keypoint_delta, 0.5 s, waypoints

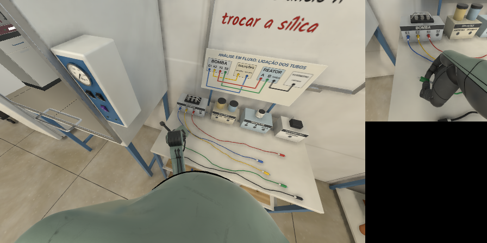R -59 694 429, -45 86 23, 72 20 67, 0, tips 22 42 128, 25 67 130, 8 53 76, -14 51 67. Base. Camera 756, 0 79 62, 100 0 0

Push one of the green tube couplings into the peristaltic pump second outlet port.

R557508525487481531492487521t503513493i502489494m500501499r500502499 B500500500
